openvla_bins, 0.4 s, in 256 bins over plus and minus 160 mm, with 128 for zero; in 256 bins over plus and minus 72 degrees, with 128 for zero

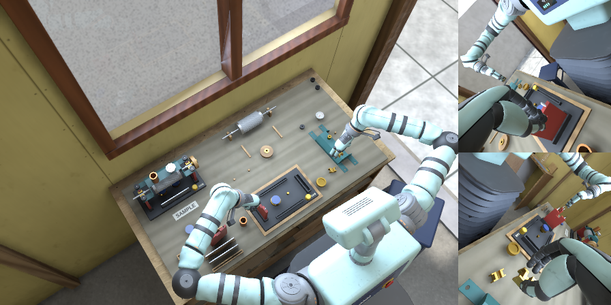R 436 2 1626, 2 43 90, -82 53 -23, 19, tips 13 24 104, 20 56 105, 6 56 104. L 81 204 1487, 3 44 90, -95 30 -11, 0, tips 12 -36 105, 21 -41 105, 5 -43 105. Base. Camera 1609, -3 -44 -90

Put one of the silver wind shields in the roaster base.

128 128 128 128 128 128 59 128 128 128 128 128 128 128 128 128 56 152 114 128 119 111 0 128 128 128 127 128 128 128 128 128 128 128 128
